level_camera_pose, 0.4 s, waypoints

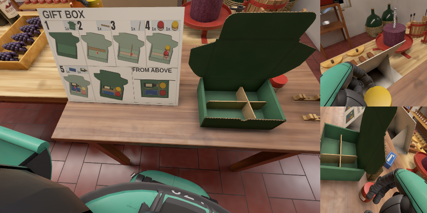R 478 310 291, -9 98 -15, -84 1 55, 17, tips 15 31 124, 24 63 125, 6 63 125, -10 40 66, -22 39 60. L -232 209 536, 48 86 -17, -35 1 -94, 29, tips 15 -16 124, 16 -75 125, 6 -45 63, -10 -43 56, -22 -42 50. Base. Head 17 51. Camera 463, -4 86 51, 100 4 0
R619577323491598485416501555017t500500500i500500500m500500500r500500500l500500500 L442552384548586483465501406029t500500500i500500500m500500500r500500500l500500500 B500500500 E500500

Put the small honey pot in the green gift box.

Rt500499500 L464525370550586490479500402014t502478496i502522495
